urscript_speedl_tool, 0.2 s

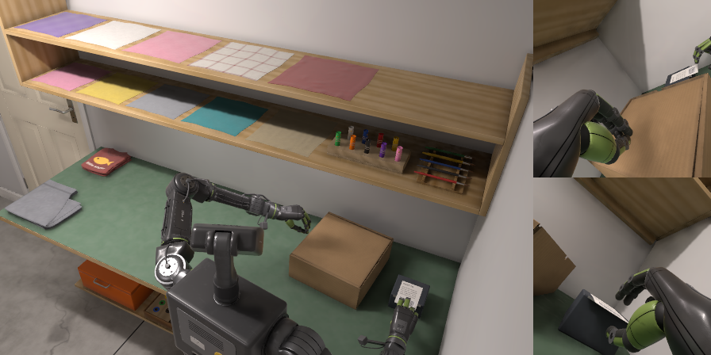R 479 1299 1028, 40 49 77, 22 -87 44, 40, tips 15 19 125, 23 74 125, 6 74 125, -10 40 66, -21 39 60. L 151 1175 1303, 53 85 0, -85 52 -3, 0, tips 13 -41 122, 21 -50 125, 5 -50 125, -12 -51 122, -28 -53 109. Base. Camera 1384, 0 58 82, 100 0 0

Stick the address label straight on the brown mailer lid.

speedl(in_tool([-0.007, 0.004, 0.023, 0.00, 0.00, 0.00]), a=5) # right
rq_move(166) # right
set_thumb([0.000, 0.023, 0.000]) # right
set_index([0.000, -0.013, 0.000]) # right
set_middle([0.000, -0.011, 0.000]) # right
set_ring([0.000, 0.000, 0.000]) # right
set_little([0.000, 0.000, 0.000]) # right
speedl(in_tool([0.000, 0.000, 0.000, 0.00, 0.00, 0.00]), a=5) # left
rq_move(255) # left
set_thumb([0.000, 0.000, 0.000]) # left
set_index([0.000, 0.000, 0.000]) # left
set_middle([0.000, 0.000, 0.000]) # left
set_ring([0.000, 0.000, 0.000]) # left
set_little([0.000, 0.000, 0.000]) # left
set_base([0.000, 0.000, 0.00])
